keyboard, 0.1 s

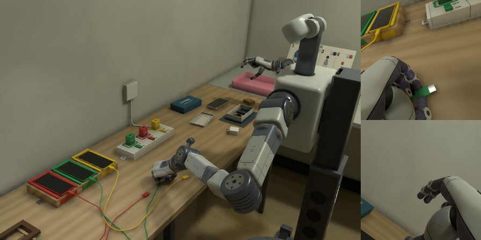R 405 673 2026, -66 70 27, -65 -71 27, 69, tips 15 5 124, 23 88 126, 6 89 125, -10 40 66, -22 40 59. L -23 899 1287, 5 95 30, 96 4 -29, 3, tips 18 -34 105, 18 -59 107, 6 -44 67, -10 -40 59, -21 -40 54. Base. Camera 894, 2 44 90, 100 -5 0

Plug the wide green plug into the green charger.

R> x1 L> r1 x3
